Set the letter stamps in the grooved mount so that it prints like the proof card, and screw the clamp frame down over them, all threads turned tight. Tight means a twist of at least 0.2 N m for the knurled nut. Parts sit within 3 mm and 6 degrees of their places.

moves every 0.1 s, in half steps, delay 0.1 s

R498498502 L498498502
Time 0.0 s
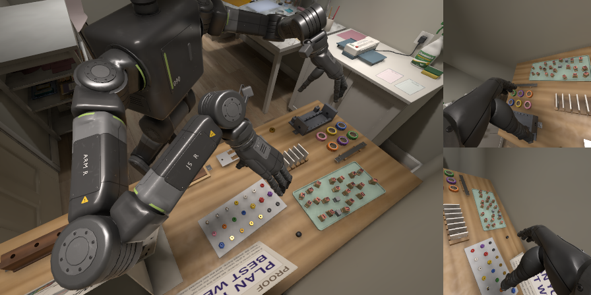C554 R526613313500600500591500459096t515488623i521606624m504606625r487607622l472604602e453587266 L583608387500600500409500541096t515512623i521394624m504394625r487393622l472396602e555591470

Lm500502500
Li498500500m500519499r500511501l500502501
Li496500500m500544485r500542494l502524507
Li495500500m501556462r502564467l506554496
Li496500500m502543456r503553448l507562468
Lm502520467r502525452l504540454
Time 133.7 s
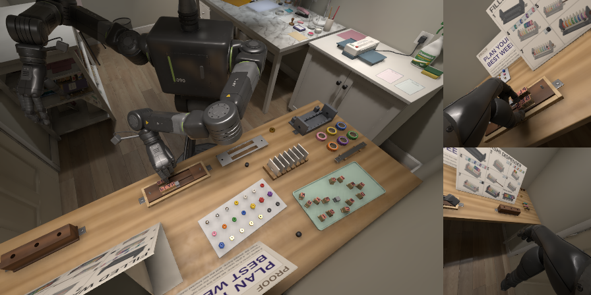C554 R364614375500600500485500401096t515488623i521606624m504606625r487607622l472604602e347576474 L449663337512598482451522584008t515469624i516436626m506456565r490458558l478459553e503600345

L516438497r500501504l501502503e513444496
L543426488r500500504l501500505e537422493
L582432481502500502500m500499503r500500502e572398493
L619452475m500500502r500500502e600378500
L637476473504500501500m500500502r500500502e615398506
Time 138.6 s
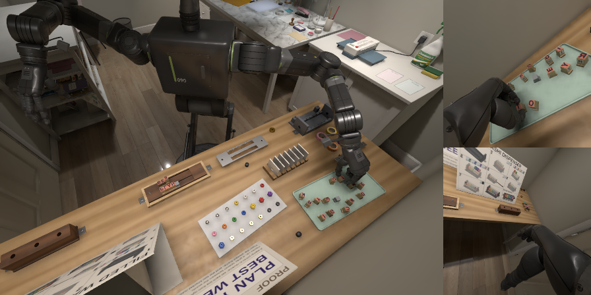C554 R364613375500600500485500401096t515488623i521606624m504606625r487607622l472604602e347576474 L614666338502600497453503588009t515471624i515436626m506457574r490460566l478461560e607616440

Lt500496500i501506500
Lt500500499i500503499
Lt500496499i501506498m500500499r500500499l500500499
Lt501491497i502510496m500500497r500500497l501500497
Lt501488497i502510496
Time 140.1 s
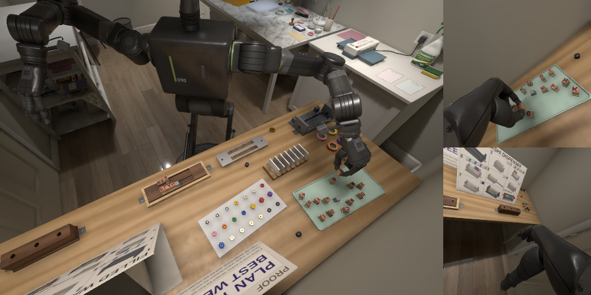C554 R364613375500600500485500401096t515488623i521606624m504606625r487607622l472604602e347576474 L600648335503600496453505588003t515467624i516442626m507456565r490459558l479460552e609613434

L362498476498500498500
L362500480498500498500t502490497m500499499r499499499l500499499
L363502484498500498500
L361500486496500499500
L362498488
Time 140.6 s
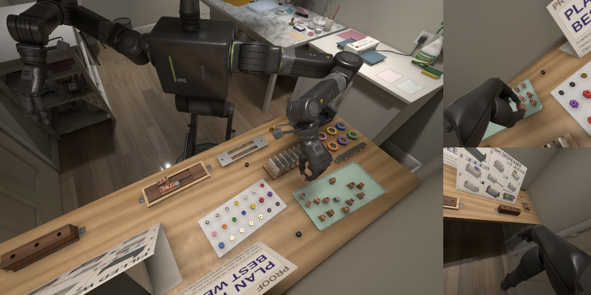C554 R364613375500600500485500401096t515488623i521606624m504606625r487607622l472604602e347576474 L568647330505600493453508588004t515467624i516442626m507455563r490458556l478458551e610601411

L360500490498498498500e437418343
L360498492498498498500e413422341
L361498496e392432349
L360500501498500498500e375448360
L360500503496500499500e366464374
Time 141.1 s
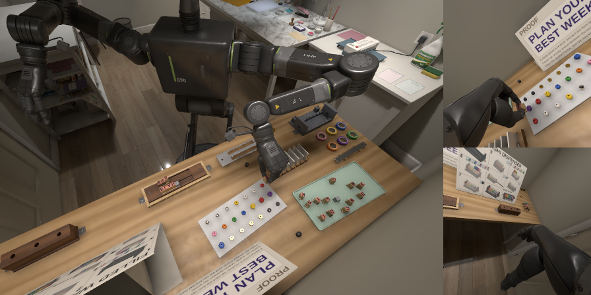C554 R364614375500600500484500401096t515488623i521606624m504606625r487607622l472604602e347576474 L538647328507599490452512587004t516467624i516442626m507455563r490458556l478458551e594583375

L361500505e354476390
L361498509496498499500e347486405
L362498512e343476427
L364500514498500498500e338470448
L365500516e330458471
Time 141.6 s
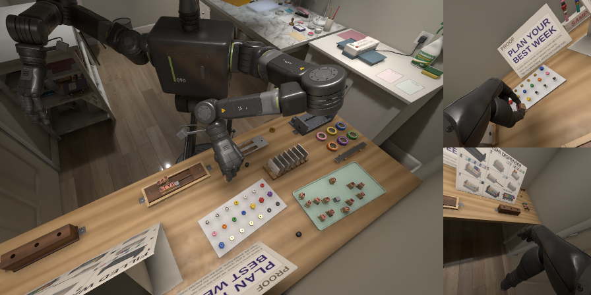C554 R364614375500600500484500401096t515488623i521606624m504606625r487607622l472604602e347576474 L502647330509599487451515586004t516467624i516442626m507455563r490458556l478458551e559577350

L365498520496500499500e337470485
L366498524e345492495
L368502526496500499500e356516501
L375510526e371538505
L396522523e401566502
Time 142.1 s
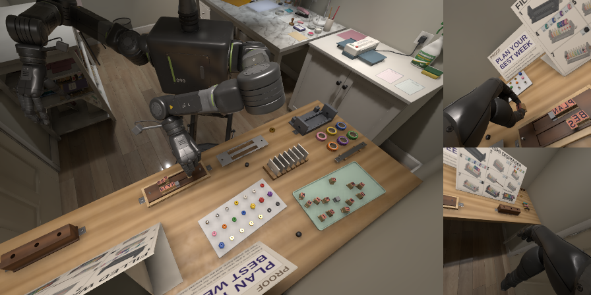C554 R363614375500600500484500401096t515488623i521606624m504606625r487607622l472604602e347576474 L469648335511598485451519585004t516467624i516442626m507455563r489458556l478458551e521572345

L426536517498500500500e432588496
L465540508e466578494
L489532504e485552497
L502518500
L502508500
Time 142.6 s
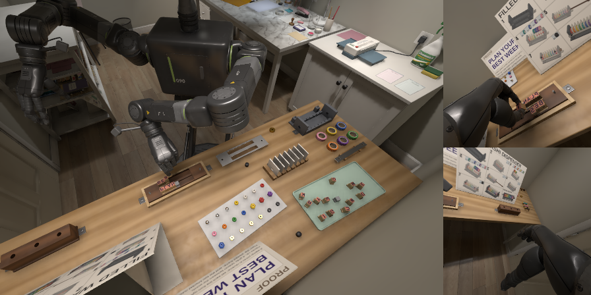C554 R363614375500600500485500401096t515488623i521606624m504606625r487607622l472604602e347576474 L453655338511598483451520585004t516467624i516442626m507455563r490458556l478458551e506588345

hold
hold
hold
hold
L504498501
L506498501
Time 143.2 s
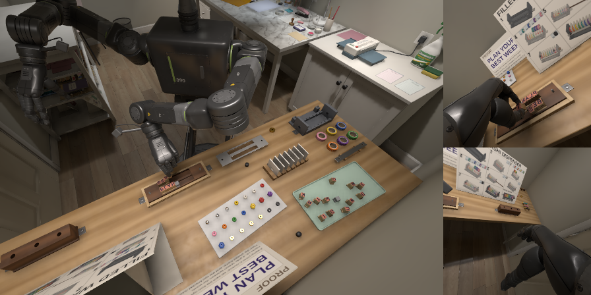C554 R364614375500600500485500401096t515488623i521606624m504606625r487607622l472604602e347576474 L453656338511598483451520585004t516467624i516442626m507455563r489458556l478458551e506589345

hold
hold
hold
L502512502500500498500e496524499
L502524502e494544499
L502530502500498498500e494550499
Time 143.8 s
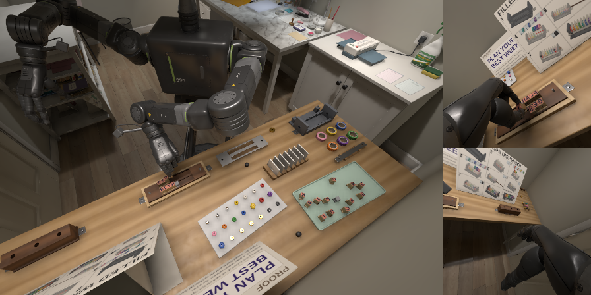C554 R364614375500600500485500401096t515488623i521606624m504606625r487607622l472604602e347576474 L453657339512598483452520585004t516467624i516442626m507455563r489458556l478458551e506590345

L502522498e496536501
L502518500e496524501
L502512500e496514501
L502508500e496510501
L500506500
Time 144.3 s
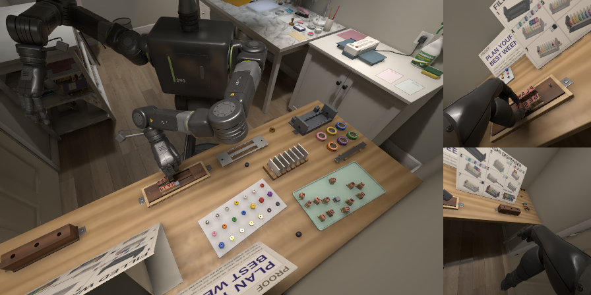C554 R364614375500600500485500401096t515488623i521606624m504606625r487607622l472604602e347576474 L453662339512598483451521585004t516467624i516442626m507455563r489458556l478458551e506598344

L500504500
L498504502
L498504500
L496506499
hold
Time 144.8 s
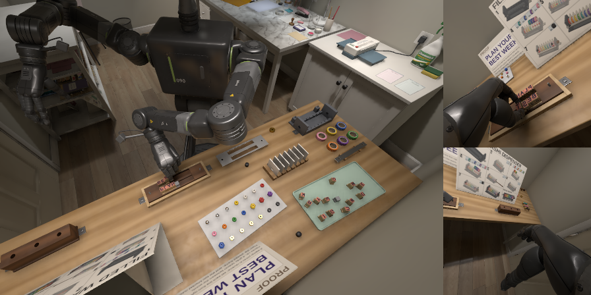C554 R364614375500600500485500401096t515488623i521606624m504606625r487607622l472604602e347576474 L453663339512598483451521584003t516466624i516441626m507455563r489458556l478458551e506599344

hold
hold
hold
hold
Lt500494499i501507498
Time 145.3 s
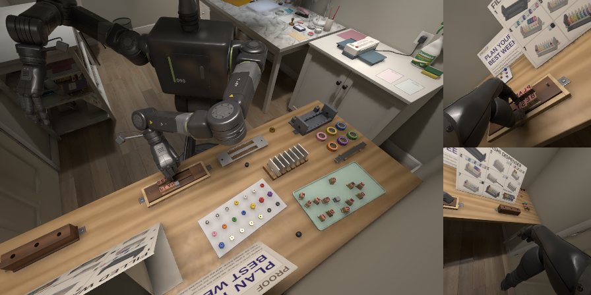C554 R364614375500600500485500401096t515488623i521606624m504606625r487607622l472604602e347576474 L452664338512598483451521584003t516466624i516441626m507455563r489458556l478458551e505600345

Lt500499500i500501500
L498500502t500501500i500499500
Lt500502500i500499500
Lt500502500i500499500
Lt501503500i500498500
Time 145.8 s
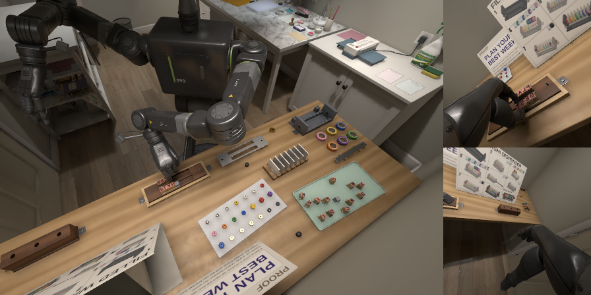C554 R363614375500600500485500401096t515488623i521606624m504606625r487607622l472604602e347576474 L452664339512598483451521585006t515468624i516439626m507455563r489458556l478458551e505600345

L504498499t500503500i499497500
Lt500501499
Lt499500500i500497499m500502503r500500503l500501503
Li500499499m500503505r500501503
L502494500t500500501m500501507r500502507l501502506
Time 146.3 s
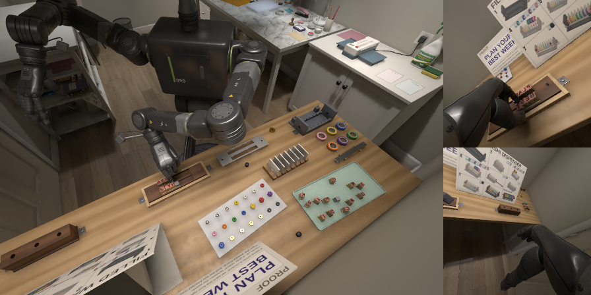C554 R364614375500600500485500401096t515488623i521606624m504606625r487607622l472604602e347576474 L452664339512598483451521585010t515470624i515436626m507455563r490458556l478458551e505600345

L502486500m500500504r500500504l501501503
L498476498498502498500t500501500m500500503r500500503l501502504e491480504
L487468496491502497500m500500502r500500502l501501503e477466508
L481472497487502496500m500500502r500500502e466464512
L484490499m500500502r500500502e468482512
